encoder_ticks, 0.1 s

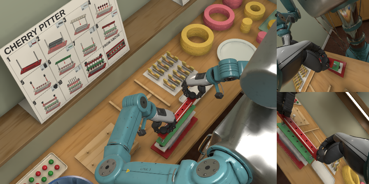R joints -1 41 -32 129 14 -69 34, 337 -189 183, 0 1 -100, 96 28 0, 22, tips 15 28 124, 24 65 125, 6 65 125. L joints 55 23 -81 89 91 -67 -68, 326 14 183, 0 0 -100, 56 83 0, 21, tips 15 -28 124, 24 -64 125, 6 -64 125. Torso joints 548. Base. Camera -44 588 1383, 38 -44 -82, -76 -65 0
2037,2517,1682,3516,2207,1267,2429,22,15,28,124,24,65,125,6,65,125,2670,2311,1127,3064,3085,1289,1276,21,15,-28,124,24,-64,125,6,-64,125,548,0,0,2048

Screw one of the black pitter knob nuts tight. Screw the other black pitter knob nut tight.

2002,2354,1688,3521,1951,1073,2620,7,17,46,119,23,57,123,5,56,122,2713,2208,1102,2927,3152,1115,988,6,17,-45,119,23,-55,122,6,-54,122,548,0,0,2048
